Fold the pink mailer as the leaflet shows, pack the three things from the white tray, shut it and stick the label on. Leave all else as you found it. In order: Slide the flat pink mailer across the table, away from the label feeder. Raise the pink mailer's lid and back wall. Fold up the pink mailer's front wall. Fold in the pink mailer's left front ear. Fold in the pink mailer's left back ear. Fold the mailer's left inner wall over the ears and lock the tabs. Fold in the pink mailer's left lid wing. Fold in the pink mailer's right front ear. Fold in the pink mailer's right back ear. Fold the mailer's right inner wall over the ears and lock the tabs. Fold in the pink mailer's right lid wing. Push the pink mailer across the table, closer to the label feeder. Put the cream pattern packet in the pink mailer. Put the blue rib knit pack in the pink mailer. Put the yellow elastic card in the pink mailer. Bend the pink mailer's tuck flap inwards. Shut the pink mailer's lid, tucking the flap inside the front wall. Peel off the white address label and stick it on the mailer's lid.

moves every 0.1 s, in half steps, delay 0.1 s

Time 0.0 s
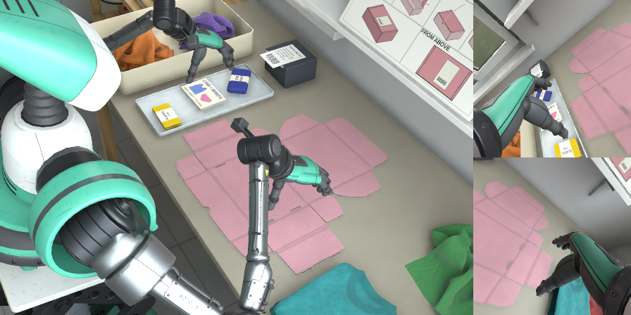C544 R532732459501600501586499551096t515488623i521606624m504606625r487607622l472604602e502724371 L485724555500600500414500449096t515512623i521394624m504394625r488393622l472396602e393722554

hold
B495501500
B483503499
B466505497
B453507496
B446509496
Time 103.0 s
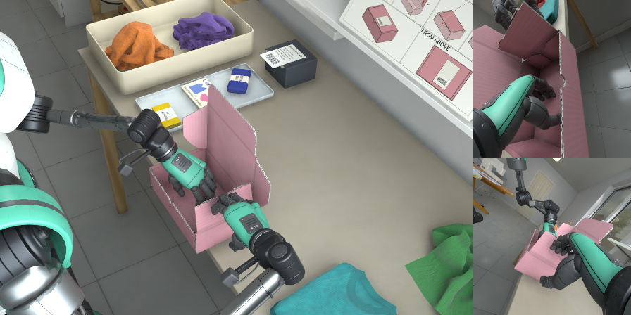C544 R495745449472582550458443571063t515507624i521586625m504586625r487587622l473589609e459737358 L475768489510598517416499554041t515482624i521429625m504423625r487423622l472421609e376737528

R479504541494498496500 Li500488501
R480512538494500496500
R481520535492500497500t500502500i500502500m500499500r500498500l500499500 Li500487502
R482526533492502497500 Li500486502
R486528526492504497500t500503500i500499500m500498500r500497500 Li500485501
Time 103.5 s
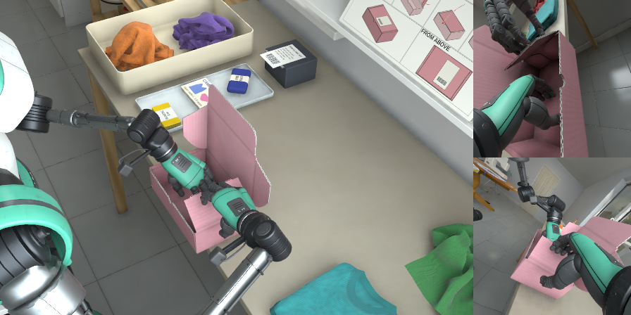C544 R490747458474586544455449574061t515508624i521585625m504585625r487586622l473588610e460737362 L474768489510598517416499554041t515482624i521428625m504423625r487423622l472421609e375736528

R490528520491504495500t500506500i500496500l500498500 Li500484501
R495526513486504493500t500511500i500493500m500498501r500497500l500497500
R498524510476502487500t501518498i500489499m500496500 Li501484501
R500520509470500483500t501512499i500494500m500497500r500494500l500494500 Li501483501
R498520510470500483500t500504500i500499500m500499500 Li501482501
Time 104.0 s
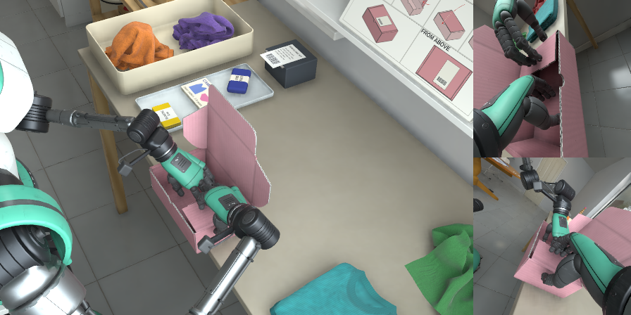C544 R488753461482593532454463581049t515515624i521578625m504581625r487583622l473584610e461737363 L474768489510598517416499554042t515482624i521427625m504423625r487423622l472421609e375736528

R498522510472500487500 Li501481501
R499522507474500488500
R502520504474500488500t501507500i500497500m500497500r500496500l500497500 Li501480501
R503520501474500486500r500496500l500496500 Li501480501
R504522500474500486500r500496500 Li501479501
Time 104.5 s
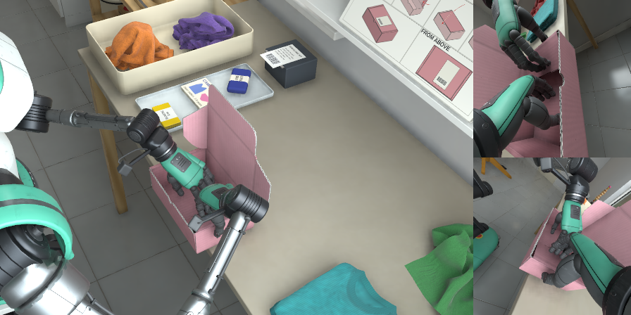C544 R487757461495599509451490587047t515516624i521577625m504581625r487577622l473578610e466734367 L474768489510598517416499554042t515482624i521426625m504423625r487423622l472421609e375736528

R505522497480502490500t500506499i500497500m500496500r500497500l500497500
R505522497486502493500t500506499i500497500r500497500l500497500
R506522495491502495500t500506499i500497500m500497500r500499500
R506518495495500498500i500497500m500497500r500499500l500497500 Li501487500
R506516493500498500500t500505500i500497500r500499500 Li501490500
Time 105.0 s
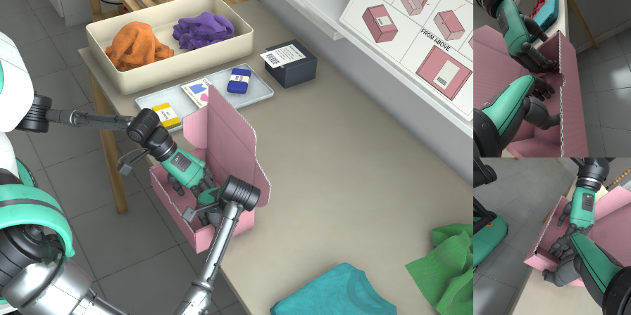C544 R488762460502600495452506588037t515522624i521573625m504576625r487573622l473574610e468732369 L474768489510598516416500554048t515482624i521415626m504423625r487423622l472421609e375736529

R504512494503496501500i500497500m500498500r500498500l500498500 Li501495500
R503510492506494504500t500505500i500496500m500498500r500499500l500498500 Li502501500
R503508492509494505500t500506499i500495499m500497499r500499500l500497500 Li502504500
R503506492510496507500t500507499i500494499m500496500r500499500 Li502507500
R505504491511498506500t501508499i500493499m500496500l500497500 Li502510500
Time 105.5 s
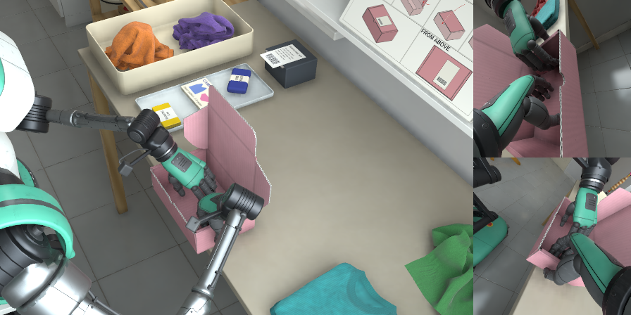C544 R488764459501600499449501586031t515525624i521570625m504572625r487571622l472571610e467733367 L475768489511598516416500554050t515483624i521410626m504423625r487423622l472421609e375737528

R504502494515500508500t501508499i500492499m500497500r500498500 Li501512500
R504498494516500510500t501508498i500491498m500496499l500497500 Li501514500
R504498494517500512500t501509498i500491498m500496499r500498500l500497500 Lt500495500i501504500m500502500
R505498496517500512500t501511497i499490497m500495499r500498500 Lt501482497i500510500m500505499
R505496496515500508500t501511497i499489497 Lt503470492i500516499m501508498
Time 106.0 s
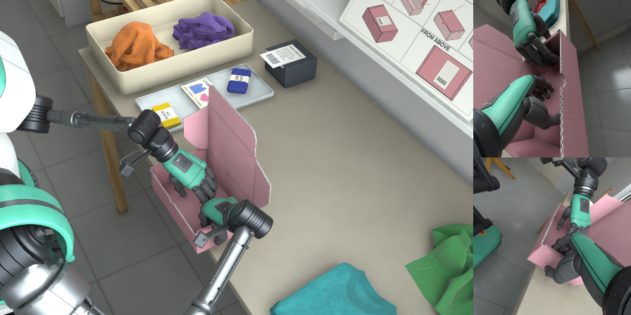C544 R489764458492599513449485585021t515531623i521567625m504568625r487569622l472566610e464734363 L475768489511598516416500554048t515481624i521412625m504424625r487423622l472421609e375737528

R505494496514500507500t502513496i499488497m500495499r500498499l500499500 Lt503471491i500520499m501507498
R505494496512500507500t502514496r500498499l500498500 Lt499515503i501513501m500496501
R504494498510500507500t502515495i500487496m500494498 Lt498526506i501513500
R504492498510500507500t502516495i500486496l501497499 Li501512500
R504490498510500507500t502518495i500485496m500493498l501497499 Li501513499
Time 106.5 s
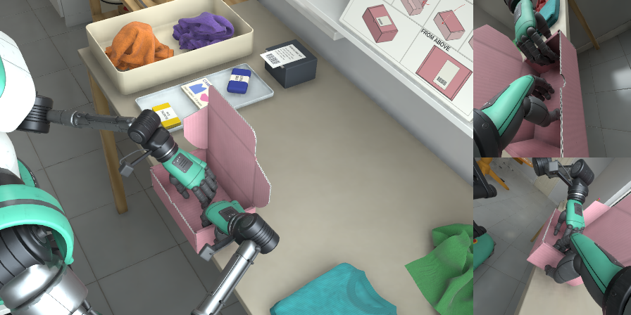C544 R489763457486596524450472582019t515532623i521566625m504566625r487567621l472565610e462736362 L475768489511598516416501554041t515477624i520416625m504425625r487423622l472421609e375737528

R504490498510500507500t502519494 Li501515499m500499500
R504490498509500505500t503521493i499484495m501493498r500499500 Li501516499
Rt503523491i499483494m501492497l500498500 Li501517499
Li501518499
Rt503525490i499482493m500491497r500498500 Li501517498
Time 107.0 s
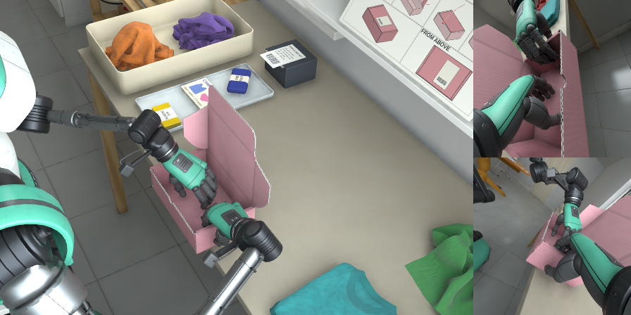C544 R489763457482594529451466580017t515532624i521564626m504565625r487566621l472565609e460737361 L475768488511598516416501554045t515483624i521420626m504424625r487423622l472421609e375737528

Li501515498
Rt503527489i499480493r500497500l500497499 Li500513498
R504490498505502502500t503528488m500490496
R504490498508502503500t503530487i499479492r501497499l500497499
R504488498508502503500 Li500506500
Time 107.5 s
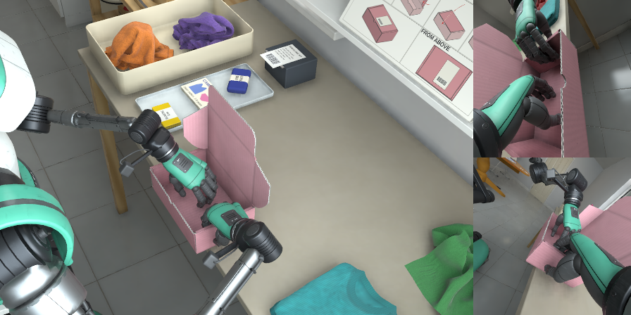C544 R489763457482593531452464580016t515532624i522563626m504564625r487565621l472564609e460737361 L475768489510598516416500554040t515483624i521430624m504424625r487423622l472421609e376737528

R504488500506500504500 Li500503500
Rt503530487m501492497r500498500 Li501498501
Li501495502
Li501493502
Li501491503
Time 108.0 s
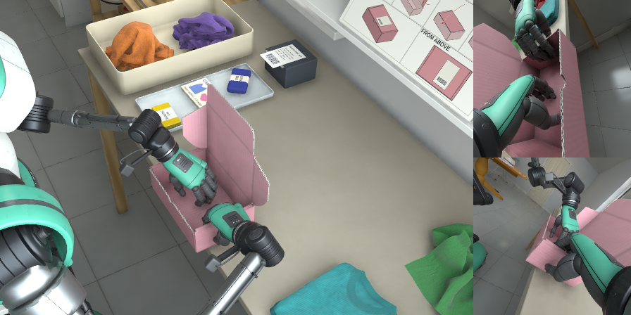C544 R489762457480592534452461579009t515535623i522559624m505559624r488562621l473564609e460738361 L475768489510598517416499554038t515483624i521435623m504424625r487423622l472421609e376736528

Rt503530487i498484494r500498500l500497500 Li501489503
Li501487503
Li501485503
R501494502499502498500t504531486r500498500l501497499 Li501483502
R500500504488502493500 Li502482502
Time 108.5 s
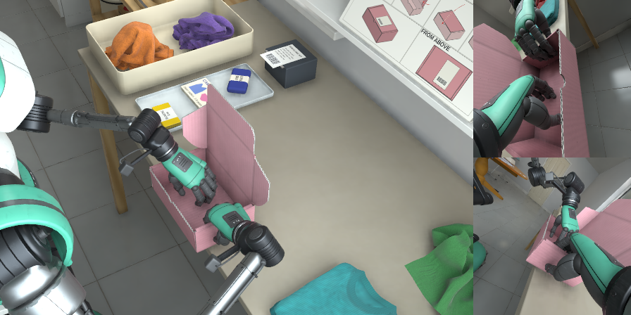C544 R489762457480592534452461579007t515535624i520556624m505558623r488560621l472563609e460738361 L475768489510598517416499554039t515483624i521433624m504424625r487423622l472421609e376736528

R498504505476500487500 Li502480502
R497508508470500483500m500496499r500498499l500498500 Li502479502
R494510507470500483500t504531485i500485494m500495499 Li502478502
R496514506472500482500t504531485l500500501 Li502477502
R496518506473500484500r500499500 Li502476501
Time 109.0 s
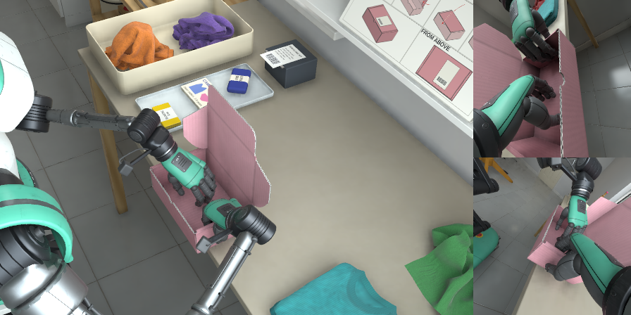C544 R490763457493599514449485585005t515536624i522555624m505557624r488558620l473560609e464734362 L474768489510598517416499554041t515483624i521430624m504424625r487423622l472421609e375736528

R498520505480500490500l500499500 Li502476501
R497520504487500495500 Li502476500
hold
Rt502521492i498489496m500497499
Rt501506498i499497499m500499500
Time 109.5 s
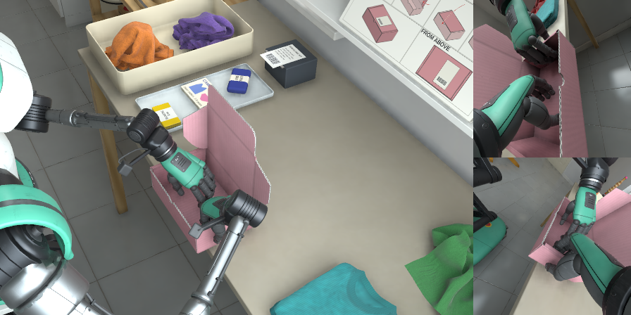C544 R490764457500600502449498586003t515537623i523555624m505556624r488558620l473559609e467733365 L474768489510598517416499554045t515483624i521421625m504424625r487423622l472421609e375736528

Rt500499500i500501500m500501500r500501500l500501500
Rt500499500i500502500m500502500r500502500l500502500 Li502485500
Rt500499500i501502500m500503500r500503500l500503500 Li502488500
Rt501499499i501503500m500503500r500503500l500504500 Li502491500
Rt501495500i500507501m500507501r500507501l500508500 Li501494500
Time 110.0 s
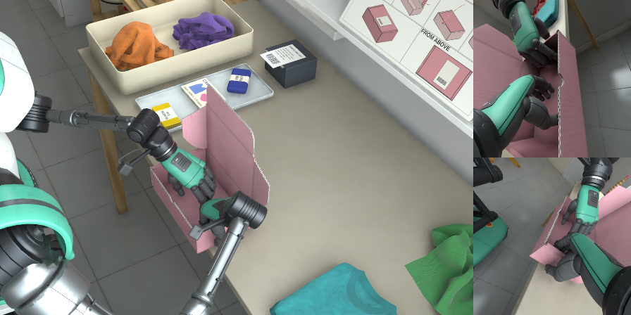C544 R489766457500600501449499586009t515533624i523557624m505559624r488560620l473562609e466733365 L475768489511598516416500554049t515483624i522414626m504424625r487423622l472421609e375736528

Rt501491500i499509501m500508501r500508501l500508500 Li501498501
Ri498508501 Li500501501
Rt500495500m500504500l500503500 Li500503501
Ri499502500m499502500 Li500505501
Rt500500501r500501500 Li500507500
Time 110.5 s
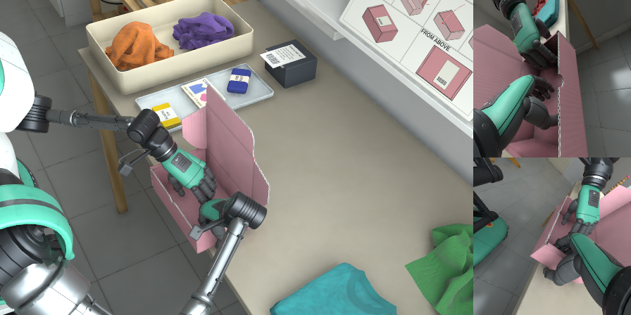C544 R489766457500600501449499586027t516525624i522567625m505567625r488568621l473570609e466733365 L475768489511598516416500554049t515483624i522413626m504424625r487423622l472421609e375737528

Li500508500
R501500502 Li500510500
R501494502 Li500511500
R501478502 Li500513499
R503458501 Li500514499
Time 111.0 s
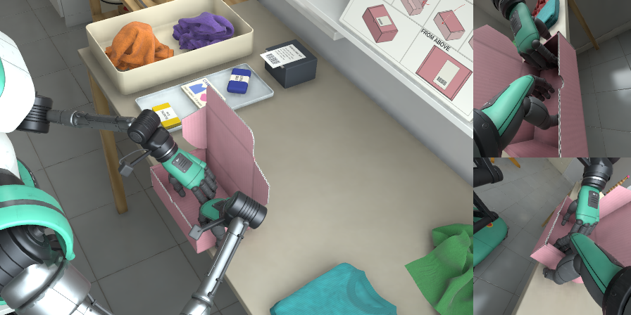C544 R489765457500600501449499586027t515525625i521568625m504568625r488569621l473571609e466733365 L475768488511598516416501554048t515483624i521415626m504424625r487423622l472421609e375737528

R504430500 Li500515499
R507416497 Li500516499
R519430489 Li500517498
R529460482 Li500516498
R525494486
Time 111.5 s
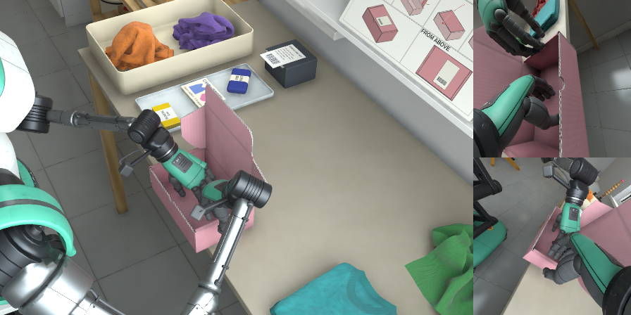C544 R491749455500600501449499586027t515525625i521568625m504568625r488569621l473571609e470729366 L475768489511598516416500554043t515483624i521425625m504424625r487423622l472421609e375737528

R511518495
R501526502 Li501505500
R499522503 Lt500499500i501503501
R501522502497500499500i500502501 Li501502501
Ri500504501m500502501 Li501501501
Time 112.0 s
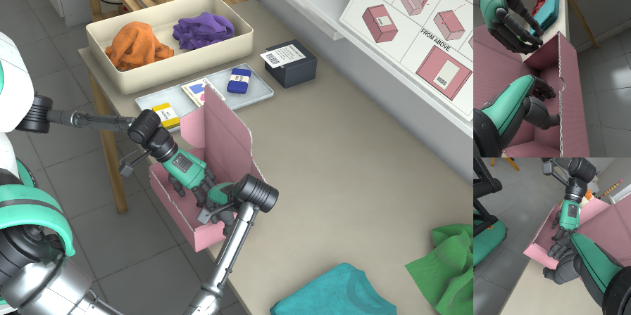C544 R493750454500600502449498586025t515525625i521564624m504566624r488569621l473571609e471728365 L475768489510598517416500554041t515483624i521429625m504424625r487423622l472421609e376736528

Rm500503502 Li501500500
Ri500507502 Li502499501
Rm501503503 Li502498501
Ri500508502m501504503 Li502497501
R503514501t500499500i499510502m501505503r500501500l500501500 Li501496501
R503496501i499511502 Li501495501
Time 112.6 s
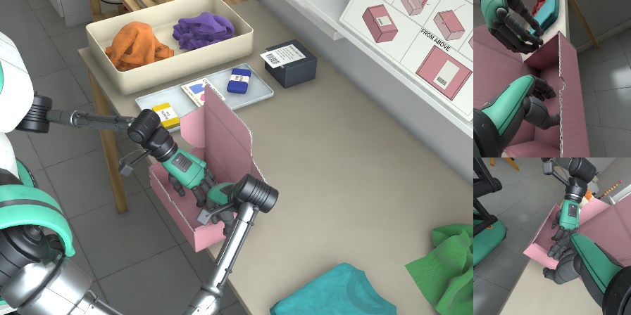C544 R494750454500600503449498586025t515525625i521565625m504567624r488569621l473571609e470728365 L475768489510598517416500554041t515483624i521428625m504424625r487423622l472421609e376736528

R502480499498500501500m500506503
R505478497503506505500i500510501 Li501494501
R513484490508512512500i501500500m499500500 Li501492501
R518492483516518519500i501495499m500497498 Li501492501
R525496477520522524500i500494499m500497498 Li501492501
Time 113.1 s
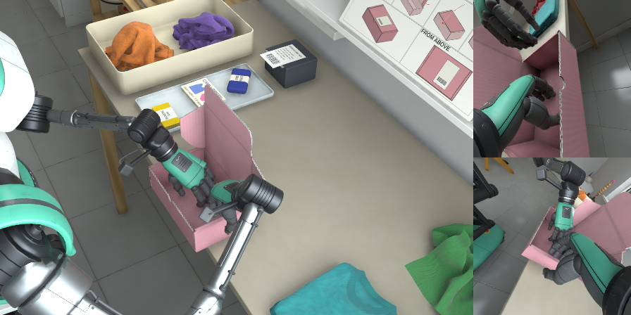C544 R495746453495600506453492588034t515524625i521575626m504572627r488570621l473571609e471728364 L475768489510598517416499554042t515483624i521427625m504424625r487423622l472421609e375736528

R528498476521524526500 Li501491502
R528500476521524526500i500498500 Li501490502
R528500476520524524500
R532502474520524524500 Li502489502
R538500473520524524500 Li502488502
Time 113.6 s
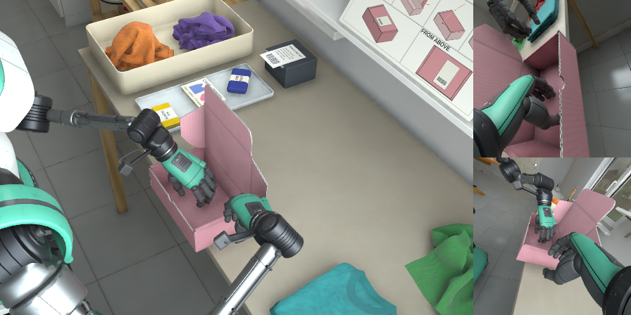C544 R501745447477593528477467592030t515524625i521569626m504570625r488570621l473571609e465731357 L475768489510598517416499554042t515483624i521427625m504424625r487423622l472421609e375736528

R543500473519522522500
R547496478515516517500 Li501487501
R557494489510510511500 Li501486501
R577488514
R588486541 Li501485501
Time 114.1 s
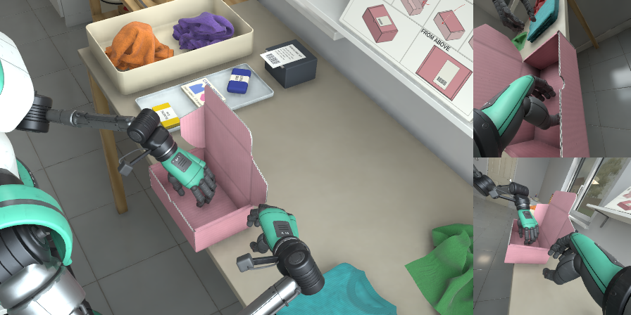C544 R512743442468584544497453588030t515524625i521569626m504570625r488570621l473571609e462732356 L474768489510598517416499554042t515483624i521427625m504424625r487423622l472421609e375736528

R566488571 Li502485501
R530494583497502499500 Li502484501
R492498568497506499500
R467500538496514502500e482518480 Li502483501
R445504501497524504500 Li501483500
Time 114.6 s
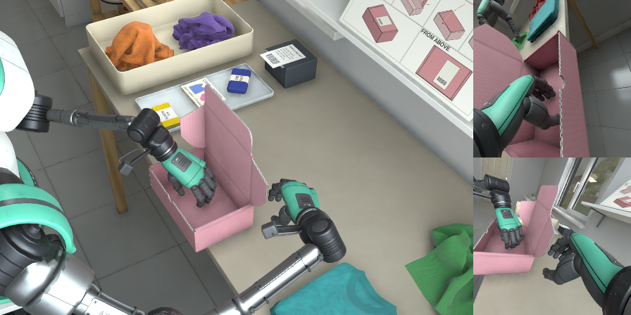C544 R521741458469584544499454589030t515524625i521569626m504570625r488570621l473571609e472729372 L474768489510598517416499554042t515483624i521426625m504424625r487423622l472421609e375736528

R433504479496534506500 Li501482500
R435502480497538508500
R443502491497538508500 Li501481501
R450500506497538508500
R454498515497538508500
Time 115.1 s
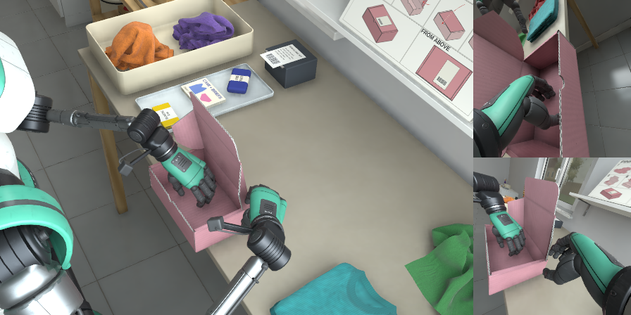C544 R507741455479585549529457586030t515524625i520569626m504570625r488570621l473571609e459734353 L474768489510598517416499554042t515483624i521426625m504424625r487423622l472421609e375737529

R460498523499538507500 Li502480501
R469498528499538507500
R477498535501538506500i501500499
R483498539503538505500e470542536
R486498542504538505500i502501500e464554555
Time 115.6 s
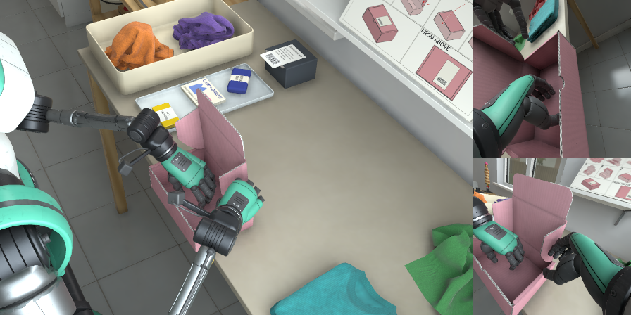C544 R498740461492584554559460570029t515524625i520568625m504570625r488570621l473571609e451736347 L474768489510598517416500554045t515483624i521421626m504424625r487423622l472421609e375737529

R491498542504538505500 Li501487500
R497500546504540505500i501503501 Li501489500
R505504548504540505500 Li501492500
R513508551504540505500 Li501496500
R517508550503538505500i500503501 Li501500500
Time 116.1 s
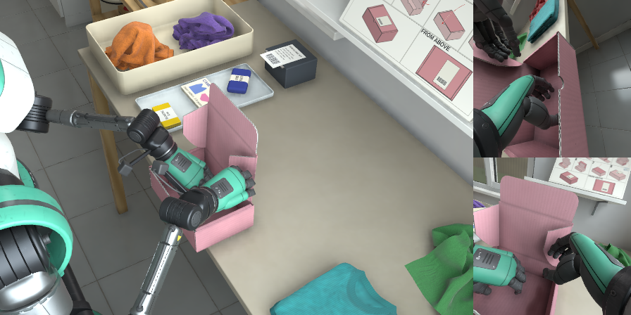C544 R497739472508581558581461544030t515524625i522569625m504569625r488570621l473571609e441749363 L475768489511598516416500554049t515482624i521413626m504424625r487423622l472421609e375737528

R514506540502528504500 Li500502500
R510506526501516502500 Li500504501
R507506514i499499500 Li500506501
R504506505498500501500m500502501 Li500508501
R501504493496490500500 Li501509500
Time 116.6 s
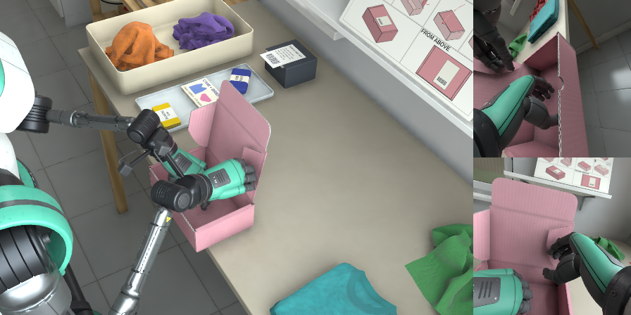C544 R499739478516580558588462528030t515524625i521571626m504568625r488570621l473571609e436754377 L475768488511598516416500554048t515482624i521414626m504424625r487423622l472421609e375737528

R497502479495480498500m500502501 Li501510500
R495502467494470496500m500502501 Li500512499
R494500459494464496500 Li500513499
R498500457494460496500m500502500 Li500515499
R505500458494458496500m500500499 Li500516499
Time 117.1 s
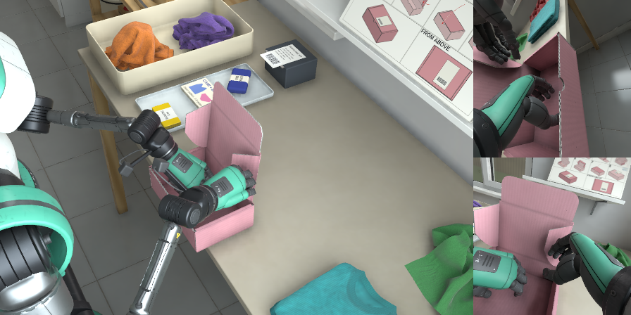C544 R497739470506582557578461548030t515524625i521569626m504570626r488570621l473571609e441750365 L475768488511598516416501554047t515482624i521416626m504424625r487423622l472421609e375737528

R510502460494458496500m500499499 Li500517499
R516504464496460495500 Li500516499
R521504470496462497500i501501499 Li500512499
R524502476498464496500
R522500472500472496500 Li501503500
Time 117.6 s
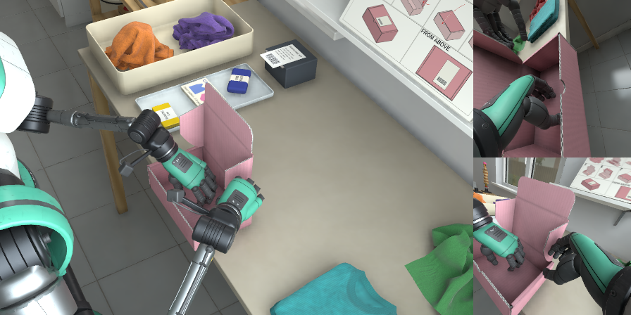C544 R499740461490584553555460574030t515524625i521569625m504569625r488570621l473571609e452736348 L475768489510598516416500554040t515483624i520432624m504424625r487423622l472421609e375737528

R511502462501482497500i500500501 Li501499500
R475502446500490500500 Li501496501
R446500441 Lt500501500i501494501
R454500464 Li501492502
R481500489 Li501490502
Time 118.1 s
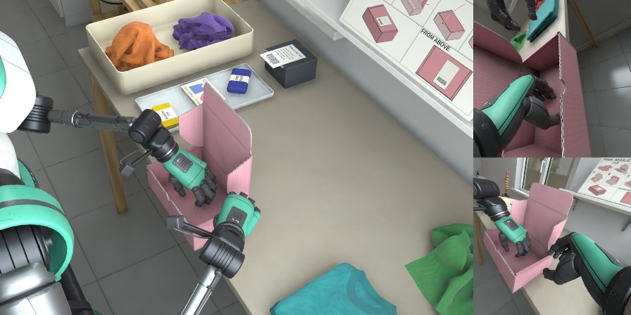C544 R495740449486584552545459579030t515524625i521570626m504569625r488570621l473571609e449729337 L475768489509598517416499554038t515482624i521433623m504424625r487423622l472421609e376737528

Li501489502
Li501487503
Li501486503
Li501484503
R502502499 Li501483502
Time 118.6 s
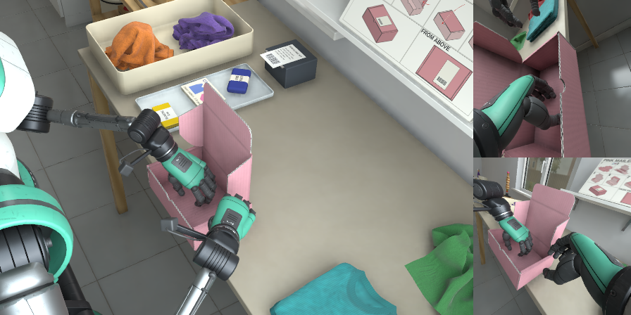C544 R493739449486584552545459579030t515524625i521570626m504569625r488570621l473571609e448728335 L475768489509598517416499554040t515483624i521432624m504424625r487423622l472421609e376737528

R504504498 Li502481502
Li502480502
Li502479502
Li502477502
Lt500499500
R517500479t500495500i500505500m500505500r500506500l500506500 L500506500500494504500t500505500i502469500m500495500r500495500l500496500
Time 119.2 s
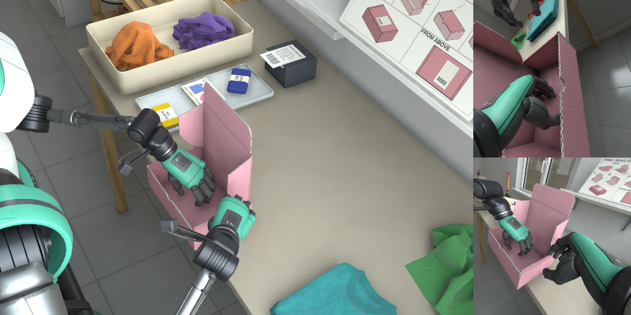C544 R493740448486584552545459579030t515524625i521570626m504569625r488570621l473571609e447728334 L474768489510598517416499554041t515483624i521431624m504424625r487423622l472421609e375736529

R536500445t500494500i500507500m500507500r500507500l500507500 L501490502498486505500t500511500i501467496m500489500r500489500l500489500
R544500433t500495499i500504499m500505500r500505500l500505500 L503484501497476504500t500516500i501466493m500484500r500484500l500486498
R535500444t500492499i500507499m500507500r500507500l500506500 L504484500496470500500t500518500i499486497m500482500r500482500l500485496
R527500472501498506500t500489500i500511500m500511500r500511500l500511500 L501494502495468498500t500514500i499504502m500487500l500490496
R528498502501496513500t500484500i500516500m500516500r500516500l500515499 L502498504492464497500i499513505
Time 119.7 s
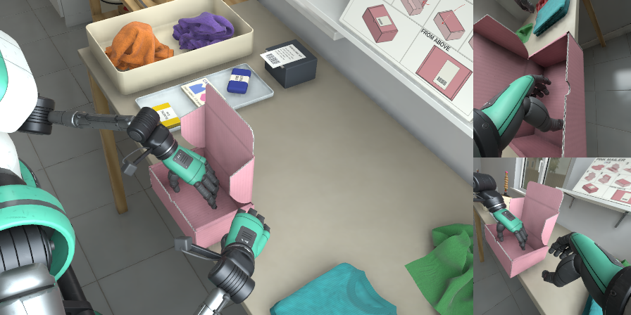C544 R500740438486584552545459579041t515519624i521575625m504575625r488576621l473578609e444726331 L475766489506599516410499544079t515495624i522389621m504411626r487410622l472409608e376738527

R539498526502494519500t500482500i499517500m500518500r500517500l500515497 L504500503492462497500
R549500539503490525500t500482500i499515500m500518500r500514500l500514495 L506502504493462499500
R554498545504488531500t500484499i500515499m500516500r500512500l500510495 L506500504495462498500i500502500
R553496552505488533500m500510500l499508496 L506500504494462496500
R550496559505490533500r500506500 L506500504495462494500
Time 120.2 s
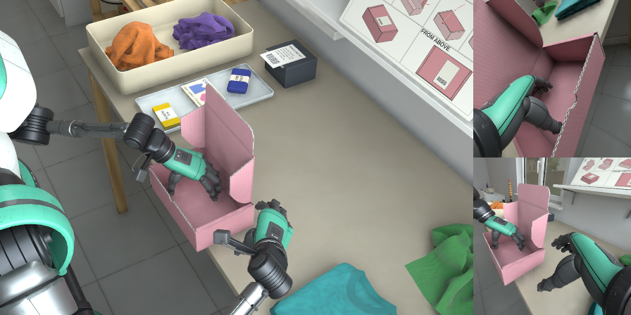C544 R509739442469579552546464581089t515494625i521598626m504599626r488598622l472599605e457728342 L475766490504599511401502513090t515506624i521400626m504401626r487401622l472401605e376742522

R548496564504490531500r500505500 L507500501495462494500
R535496550502492523500 L508500498495462494500
R518498525 L510500493496462495500
L514498487497462495500
L517498485497462493500
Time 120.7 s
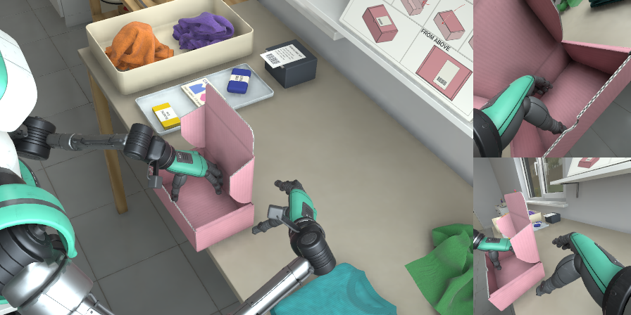C544 R519738456444566550545474585096t515488623i521605624m504606626r488607622l472605602e469729362 L478766490506600507403508475090t515506624i521401625m504401626r487401622l472401605e377746514

L518500487497466493500
L519500493497474495500
L528498507498484496500r500499500
L539498522
L556500540e537478513
